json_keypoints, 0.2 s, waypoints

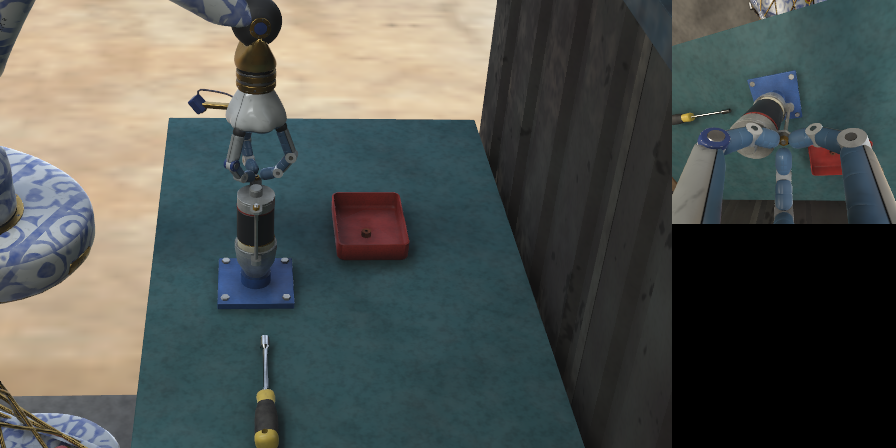R 476 166 181, 5 -10 -99, 28 96 -8, 13, tips 0 -14 132, 12 7 133, -13 7 132. Base. Camera 1089 -1169 1113, -28 77 -57, 93 36 4
{"arm": {"points": [470.6, 177.8, 300.0, 472.0, 150.1, 182.1, 481.0, 181.2, 179.4], "thumb": [0.0, -14.3, 132.3], "index": [12.1, 7.4, 132.8], "middle": [-12.5, 6.8, 132.2]}, "base": [0.0, 0.0, 0.000]}

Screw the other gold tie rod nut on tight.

{"arm": {"points": [470.7, 178.0, 299.8, 480.6, 149.9, 182.4, 473.2, 181.6, 178.8], "thumb": [0.0, -14.7, 132.3], "index": [12.1, 7.5, 132.7], "middle": [-12.4, 7.4, 132.1]}, "base": [0.1, 0.0, 0.000]}
